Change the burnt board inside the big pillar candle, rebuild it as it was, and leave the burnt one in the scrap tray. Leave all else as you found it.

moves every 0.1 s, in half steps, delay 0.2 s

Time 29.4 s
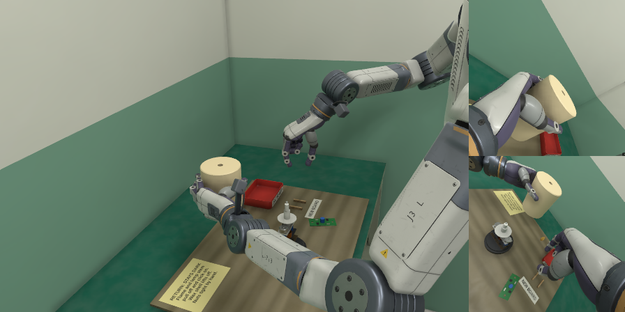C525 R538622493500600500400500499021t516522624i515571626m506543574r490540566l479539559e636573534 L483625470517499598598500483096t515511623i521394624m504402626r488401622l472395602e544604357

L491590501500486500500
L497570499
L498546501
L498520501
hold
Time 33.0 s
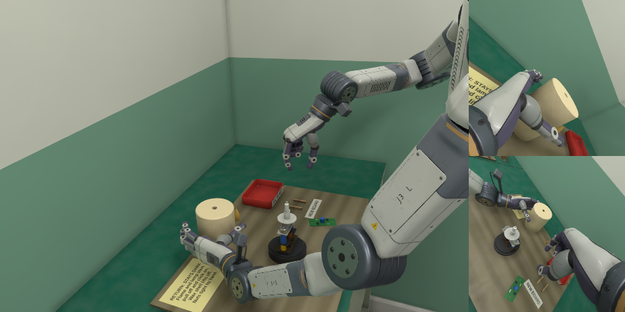C525 R535622485502600493401501487022t516521624i515572626m506544574r490540566l479539559e631575533 L478651463507499600600500493096t515528614i521379614m504379616r487378612l472382591e545604370

R462500420482472498500 L520496439477522520500
R463500426483474497500 L550498434474526522500
R469500439487482499500 L581502437473524520500
R479498454 L599506450473524520500
R490500471 L607510470474526522500
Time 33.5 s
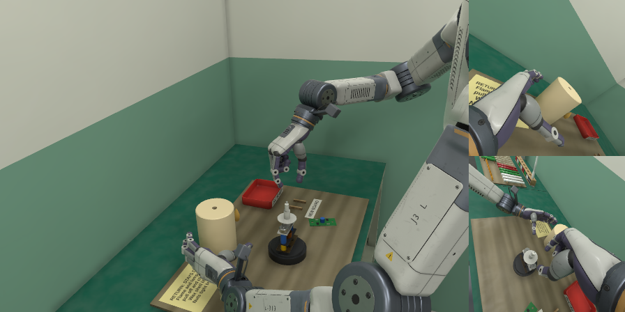C525 R526622466508598480406500465022t516521624i515572626m506544574r490540566l479539559e616581527 L487651447522518596597511476096t515528614i521379614m504379616r487378612l472382591e546603345

R497500488 L609516491474526522500
L600526511474526522500
R499500503 L588534528473526520500
L565534537478522517500
L538530532
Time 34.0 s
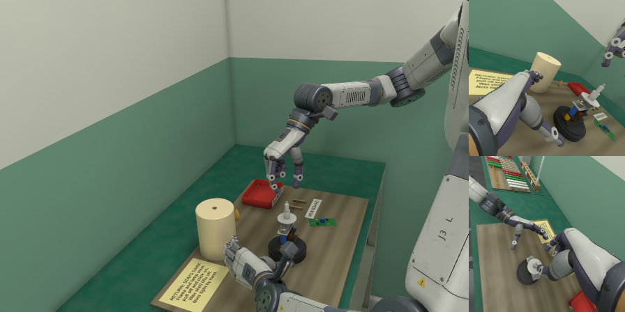C525 R525622462508597479407500464022t516521624i515572626m506544574r490540566l479539559e613583525 L513657445535544582586519453096t515528614i521379614m504379616r487378612l472382591e549601332

L519520521
L509510511
hold
hold
hold
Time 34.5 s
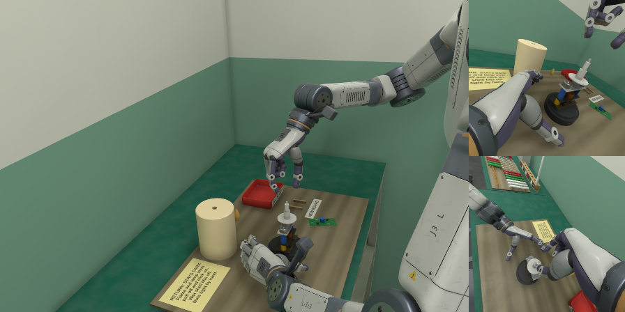C525 R525622462508597479407500464022t516521624i515572626m506544574r490540566l479539559e613583525 L518662450537550578583520448096t515528614i521379614m504379616r487378612l472382591e549602336

hold
R500512500 L508506516t500494504i500511508m500512508r500512508l500511509
R500522500 L521514532t500489507
R500528500 L535518549i500514508m500512508r500513508l500511509
R501526502 L541516555i500516505m500513503r500513503l501510506
R500520500 L535510549t500490504m500512502r500511502l501509505
R500514500 L522506533m500504500r500506500l500502502
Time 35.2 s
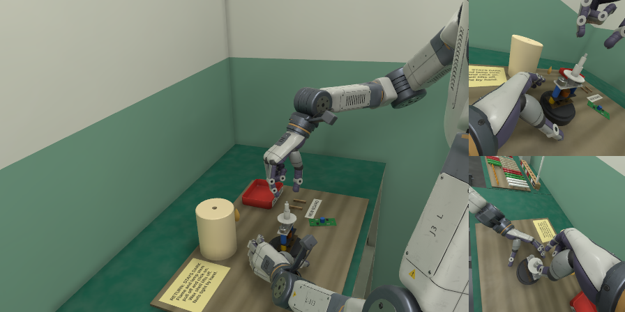C525 R525626462508597479407500464022t516521624i515572626m506544574r490540566l479539559e614584524 L523665456538550578583520448096t515518621i521392623m504391624r487391621l472393601e553606343

L508502516m500503500r500503500l500502502
Lt500496501r501500500
L501500502t500495501i500501500m500501500r500501500l500501500
Lt500488503i500507501m500503501r500503501l500505502
Lt501478504i500512502m500506501r500504501
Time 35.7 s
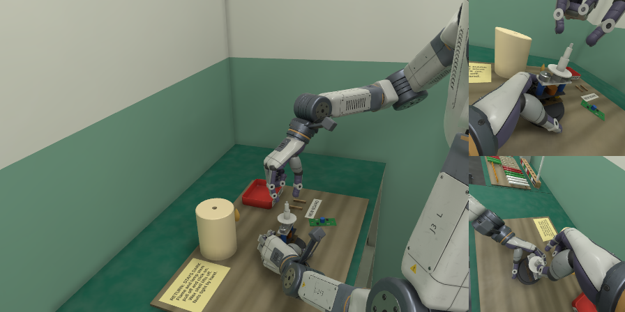C525 R525628462508597479407500464022t516521624i515572626m506544574r490540566l479539559e614585524 L526666462537550578583520448093t515509624i521402625m504399625r487398621l473401605e554607346

Lt501473503i500513501m500508500r501505501
Li500509501r501505501
Lt499476502m500508500
Lt497481502i500501500
R500512500t500505500i500494500 Lt496488502i500496500m500507501
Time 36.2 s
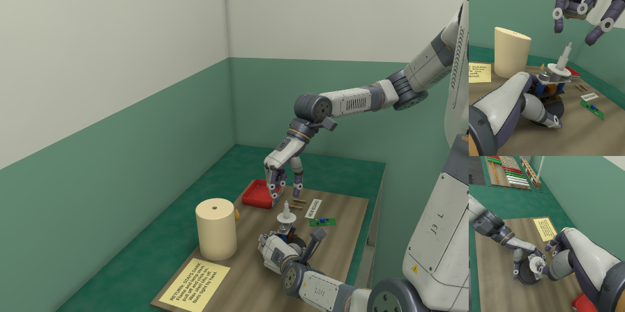C525 R525628462508597479407500464022t516521624i515572626m506544574r490540566l479539559e614585524 L527666462537550578583520448080t517503626i521416627m504399625r487397621l473406607e555607346

R500534500 Lt496490502i500495500m500506501
R501552502i500494500 Lt497490502i500495500m500505501r501505501
R499554503t499504500i500494500 Lt497483502i500500499m500506500
R499546503t499504500i500494500 Lt497474502i500506500m500508500r501506501l500499500
R500534500i500494500 Lt497472502i500507500m500509500
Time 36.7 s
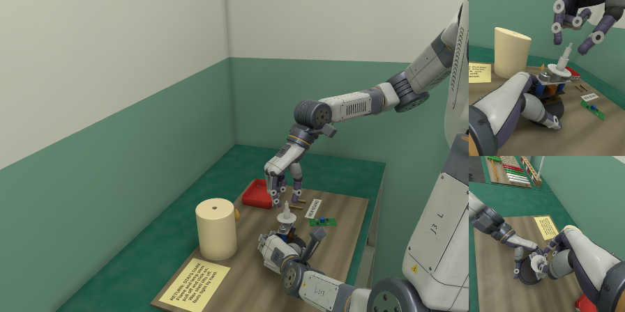C525 R525635462508597479407500464014t516526624i515566626m506544574r490540566l479539559e615587522 L527665462537550578583520448084t516506625i521412627m505400625r487397621l473406607e555607346

R500520500t500504500i500494500 Lt498476501m500510500l501502501
Rt500504500i501494500 Lt497484501i500499499m499508500r501505501l501502501
Rt500504500i500498499 Lt497490501i500495500m499507501r502505501l501501500
Rt500505500 Lt497494501i500492500m499505501r502504501
Rt500504499i501493498 Lt497496501i500493500l501502501
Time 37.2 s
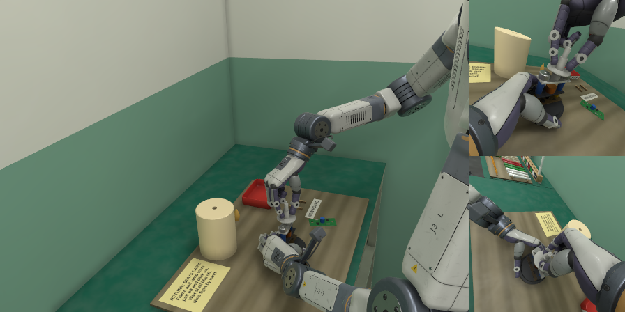C525 R525641462508597479407500464005t515531624i516559626m506544574r490540566l479539559e616588521 L527666462537550578583520448079t515502625i521417626m504399625r487396621l473405607e555607347

Rt501508497i502487496m500500497r500500497l500501498 Lt497497500i500495499m500504500r501504501
Rt501512496i503483495l501500497 Lt498490501i500500499m500505500
Rm500500497r500500497l501501497 Lt498481502i500505500m500507500r501505501
R500498500m500500497r500500497l501501497 Lt498480502i500506501l500502501
R500494500i502486495m500500497r500500497 Lt498487502i500501501m499505501r501503501l500501500
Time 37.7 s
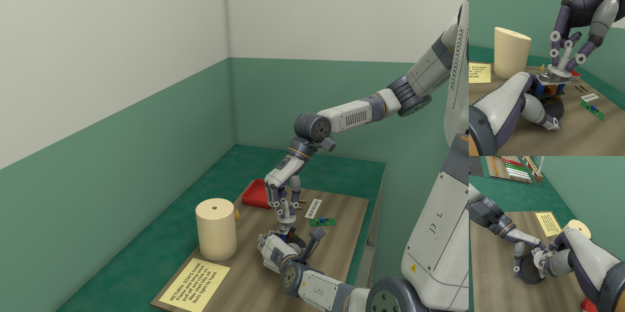C525 R525641462508597479407500464003t515532624i516558626m506544572r490540563l479539557e616588521 L527665463537550578583520448084t515504625i521410626m505400625r487397621l473406607e554607347

R500492500m500500497r500500497l500500498 Lt498492501i500497500m499504500
R500490500m500500497r500500497l500500498 Lt498496500i500495499m499504500r500502501
R500490500 Lt498493501m499505500r500503501
R500490500500500500500m500500497r500501497l500501498 Li500499500m499504500
Lt497493501i500499500m499502500r501500500l500499500
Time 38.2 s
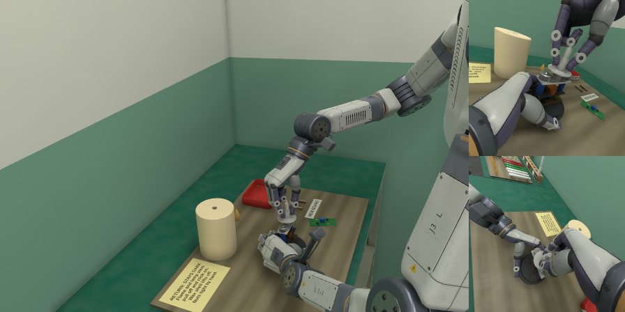C525 R525640463508597479407500464004t515532624i516557626m507544567r490540559l479540554e616588521 L527665463537550578583520448085t515506624i521410626m505401625r487397622l473407608e554607347

Rm500500497l500501498 Lt497495501i500498500
Lt497497501i500497500m500501500
Rt503523491i504477490m500501499r499502500 Lt498498500
Rt505535483i507465480l500500501 Lt498496501r500501500
R500492500t506539479i508462476r500501500 Lt499491501i500503500m499503500
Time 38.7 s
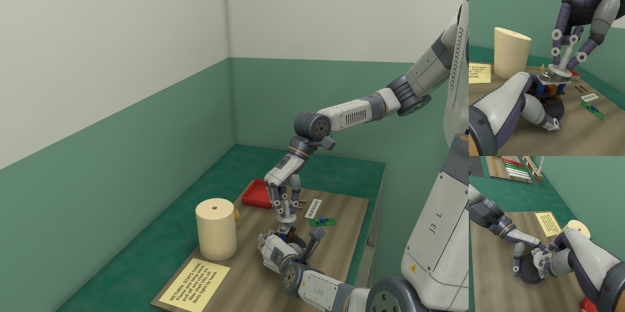C525 R525640463508597479407500464004t514532624i516557626m507544564r490541557l478541551e616588521 L526665462537550578583520448087t515506625i521407626m505400625r488397622l473407608e554607346

R500490500t507540479i508461476l501500500 Lt499484502i500507500m499505500r500502500
R500486500m500500499r500500499l500500499 Lt498481502i500508500m499507500r500503501l500501500
R500484500 Lt497486502i500504501r500504501
R503486501t508538480 Lt498491501i500498500m499505500r500502501l501501500
R503494501t507532485i507466482m500500499r500501499 Lt500494501i500495500r500501500
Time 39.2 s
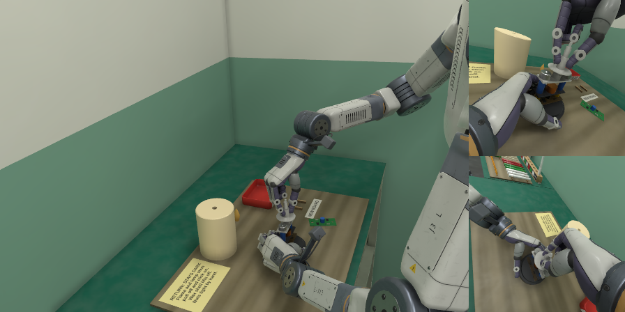C525 R525638462508597478407500464002t513534624i516557626m507545563r490543557l478541551e615587521 L527666462537550578583520448082t515503625i521414626m505399625r487396621l473406607e554607347

R501496502t506525490i505473487m500501498r500501498l500501499 Lt500496501m500504501r500502500l501500500
Rt505518494i503480492 Lt500497501i500496500m500503501r500501500
Rr500500499 Lr500502500
Rm500499501 Lt500492501i500500499m499504500r500502501
Lt500486502i500505500m499506500r500503501
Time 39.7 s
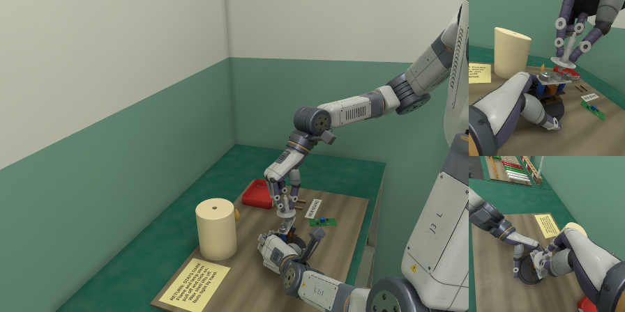C525 R525636463508597479407500465003t516533624i516557626m507546561r490543555l477542550e615587522 L527665462537550578583520448086t515505625i521408626m505400625r487397621l473407608e554607347

R500500500t501518494i503482493r500500501l501500501 Lt500476502i500510500m499509500r500505501l500501500
R500496500t500514496i502485495 Lt500479502i500507501m500508501r500504501
R500492500t500512497i502487496 Lt500486501i500501500m500507500r500501500
Rt500511497i502489496 Lt499491501i500496500m500505500
Rt500510497i501490497 Lt499494500i500494499
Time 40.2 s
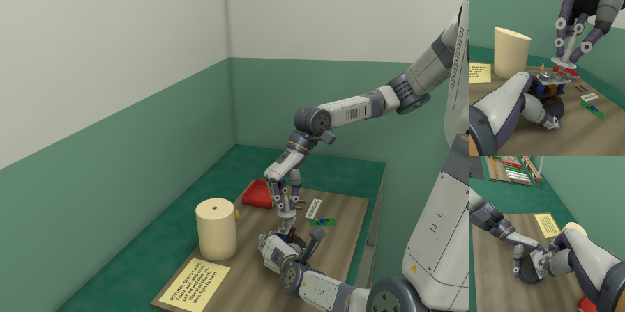C525 R525636462508597479407500464003t517532624i516557626m507545562r490543556l478542551e615587522 L527665462537550578583520448080t515503625i521416627m505400625r487397622l473407608e555607347

Rt500510497i501491497 Lt499496501i500495500m499504501
Rt500509497i501492497m500500501l500499500 Lt499497501i500496500m499503501
Rt500508498r500499501l501499501 Lt499497501i500497500l500499500
R500496500m500500502 Lt499495501m499502500r501501500
R500486500t500507498i501492498 Lt499491501i500501500m499503500
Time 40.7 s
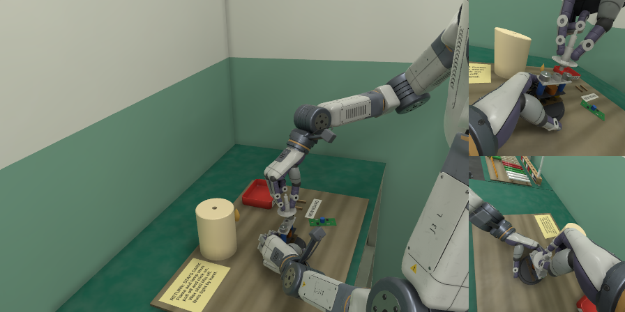C525 R525635463508597479407500464004t516532624i516557626m507545563r490543556l478542551e615587522 L526665462537550578583520448086t515506625i521409626m504401626r487397622l473408608e554607347

R487478502r500500501l500500501 Lt500485502i500505500m499506500r501502500l501500500
R464476507m500500501 Lt500483502i500506500l501501500
R436480511 Lt500487502i500503500r500503501
R413482514 Lt500492501i500499500m500505500l501500500
R406486516l501499501 Lt499495501i500496500m500504500r500502501l501501500
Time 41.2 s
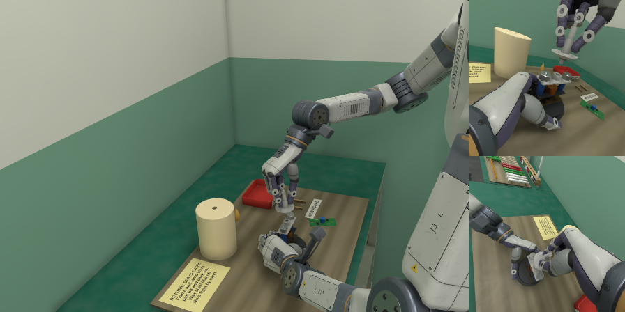C525 R521631463508597479406500465004t516532624i516557626m507545565r490542558l478541552e610586522 L527665462537550578583520448082t515504625i521413626m504400625r487397621l473406607e554607347

R401488517 Lt499496501i500496500r500501500
R401492517t499509498i501491497 Lt499497500i500496499l500501500
R401494517t500510497i502490496l500501499 Lt499497500l500501501
R406496516t500511497i502489496m500500499r500500499 Lt499493501i500501500m499504500r500502500
R414498515t501513496i502488496m500500498r500500498 Lt500495501i500501500
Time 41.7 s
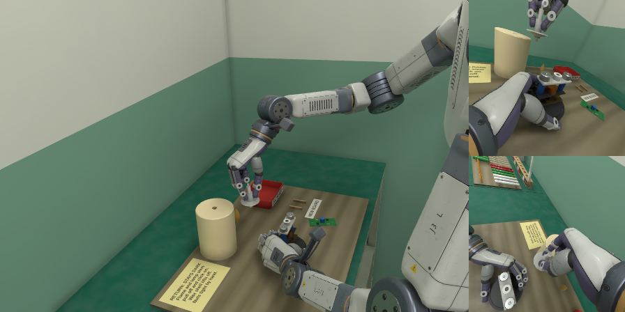C525 R497629467509597479407500464004t516532625i516557626m507545565r490542558l479540553e590583515 L527665462537550578583520448086t515505625i521408626m505400625r487397621l473407607e554607347

R429498513t501514496i502487496l500500499 Ll500502501
R451500509i502486495 Lt500496500i500499500l500499500
R470500505r499501499 Lt499497500
Rt500512497i502488496 Lm500503500l501500500
Rt500508498i501492498 Lt499498501i500499500l500501500
